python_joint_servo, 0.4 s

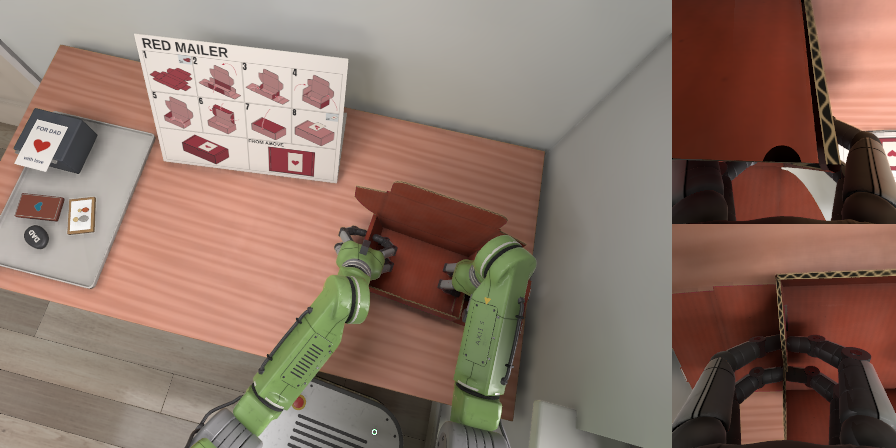R joints -7 17 8 80 131 133 48, 539 -144 23, 0 0 -100, 1 100 0, 0, tips 17 -5 138, 18 9 131, -18 7 130, -18 -7 130. L joints -20 -9 17 94 146 74 90, 567 81 36, 66 -1 -75, 1 100 0, 21, tips 18 16 127, 18 -21 128, -18 -13 126, -18 16 128. Torso joints 720. Base. Camera 304 70 981, 28 9 -96, 34 -94 1
right.servo_j([-0.119, 0.305, 0.142, 1.391, 2.284, 2.320, 0.842])
right.gripper.move(0.000)
right.move_thumb(0.017, -0.005, 0.138)
right.move_index(0.018, 0.009, 0.131)
right.move_middle(-0.018, 0.007, 0.130)
right.move_ring(-0.018, -0.007, 0.130)
left.servo_j([-0.342, -0.156, 0.299, 1.633, 2.544, 1.289, 1.577])
left.gripper.move(0.021)
left.move_thumb(0.018, 0.016, 0.127)
left.move_index(0.018, -0.021, 0.128)
left.move_middle(-0.018, -0.013, 0.126)
left.move_ring(-0.018, 0.016, 0.128)
torso.move(0.720)
base.move(0.000, 0.000, 0.000)

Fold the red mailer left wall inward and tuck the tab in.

right.servo_j([-0.120, 0.305, 0.140, 1.391, 2.287, 2.317, 0.846])
right.move_thumb(0.017, 0.005, 0.132)
right.move_index(0.018, 0.000, 0.126)
right.move_middle(-0.018, -0.001, 0.125)
right.move_ring(-0.018, 0.001, 0.125)
left.servo_j([-0.342, -0.165, 0.286, 1.636, 2.541, 1.241, 1.605])
left.gripper.move(0.005)
left.move_thumb(0.018, 0.007, 0.124)
left.move_index(0.018, -0.005, 0.120)
left.move_middle(-0.018, 0.003, 0.118)
left.move_ring(-0.018, -0.004, 0.117)
